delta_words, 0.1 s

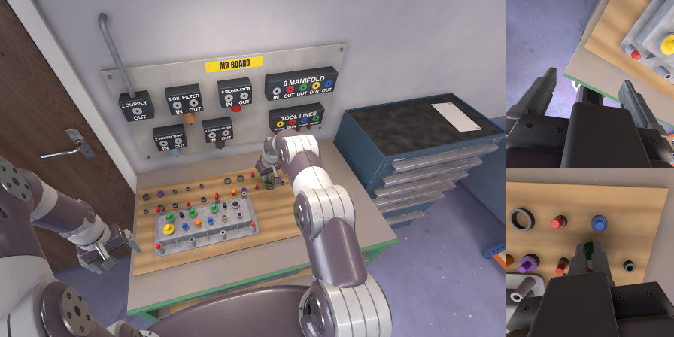R 56 805 637, -9 98 18, 89 0 45, 12. L -382 682 248, 0 100 0, 83 0 56, 94. Base. Camera 850, 0 76 65, 100 0 0

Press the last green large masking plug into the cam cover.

R left 7 up 31 near 8 cw 1 close 12 L right 0 B500500500
